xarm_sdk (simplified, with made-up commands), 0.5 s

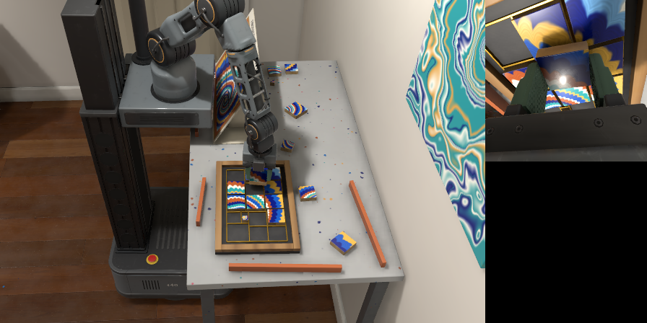R 326 -279 886, 0 0 -100, 99 -10 0, 50. Base. Camera 262 -1329 2007, 1 70 -71, 100 0 1
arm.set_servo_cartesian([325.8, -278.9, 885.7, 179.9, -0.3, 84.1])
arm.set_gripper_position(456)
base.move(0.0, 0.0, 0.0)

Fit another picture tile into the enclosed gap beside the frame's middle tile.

arm.set_servo_cartesian([314.2, -302.5, 879.6, 180.2, 0.0, 91.6])
arm.set_gripper_position(403)
base.move(0.1, 0.0, 0.0)
